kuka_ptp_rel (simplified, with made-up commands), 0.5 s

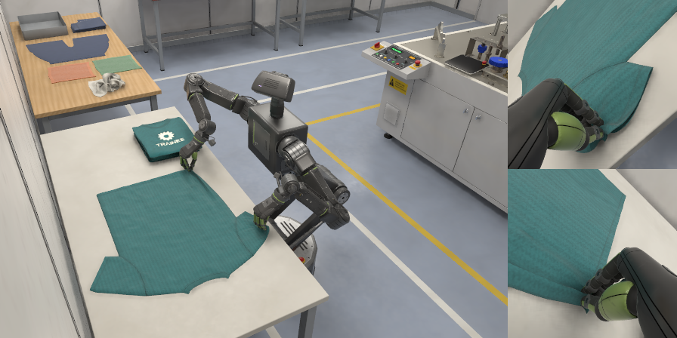R joints 118 42 -117 133 -120 71 -82, 415 -126 27, 1 0 -100, 100 0 1, 0, tips 16 41 125, 21 53 126, 4 51 125, -12 47 122, -27 49 110. L joints -21 50 52 141 75 -97 9, 288 374 26, -1 0 -100, -98 18 1, 0, tips 14 -40 125, 21 -53 126, 3 -50 125, -13 -47 122, -28 -49 110. Torso joints 249. Base. Camera 968 1550 1274, -39 -72 -58, -89 46 2

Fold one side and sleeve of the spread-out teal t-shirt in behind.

R: PTP_REL {A1 0.25, A2 0.16, A3 0.19, A4 -0.05, A5 0.44, A6 0.04, A7 -0.36}
L: PTP_REL {A1 0.20, A2 0.34, A3 0.26, A4 -0.02, A5 0.43, A6 -0.25, A7 0.28}
L: GRIP(0.4)
SET_base({forward -0.4, left 0.0, turn_left 0.01})
